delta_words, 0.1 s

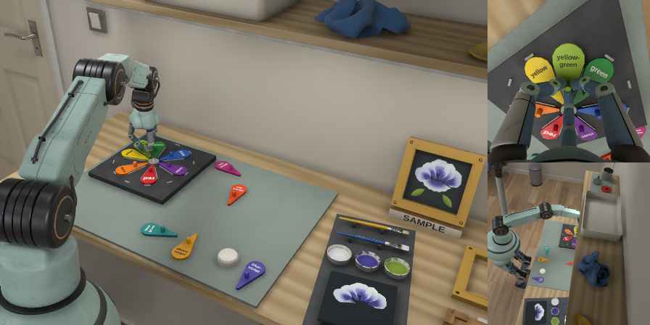R -310 855 1437, -7 99 8, 100 7 1, 8, tips 0 -13 145, 9 6 145, -10 6 145. Base. Camera 912, 1 54 84, 100 -1 0

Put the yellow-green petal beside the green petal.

R right 1 down 3 near 1 tipaway 0 close 8t500506497i493496496m507495496 B500500500
